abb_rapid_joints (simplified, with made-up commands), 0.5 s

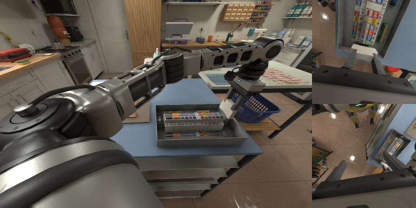R joints 159 17 -106 84 -26 104 -114, 279 -42 443, 0 0 -100, 0 100 0, 110. L joints 92 14 -80 55 86 -100 1, 572 107 147, 0 1 -100, 64 77 0, 43. Torso joints 451. Base. Head 48 39. Camera 97 63 425, 52 58 -63, 74 -67 0
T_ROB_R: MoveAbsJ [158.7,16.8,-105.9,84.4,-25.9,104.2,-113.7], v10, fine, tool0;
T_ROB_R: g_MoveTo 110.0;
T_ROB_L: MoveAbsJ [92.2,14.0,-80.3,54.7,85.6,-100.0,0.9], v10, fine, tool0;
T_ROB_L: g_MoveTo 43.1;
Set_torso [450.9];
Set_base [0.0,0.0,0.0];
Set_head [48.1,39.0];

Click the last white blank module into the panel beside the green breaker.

T_ROB_L: MoveAbsJ [91.7,13.5,-80.3,54.0,85.1,-99.3,0.6], v20, fine, tool0;
T_ROB_L: g_MoveTo 34.4;
Set_base [-0.1,0.1,0.0];
Set_head [48.1,38.9];
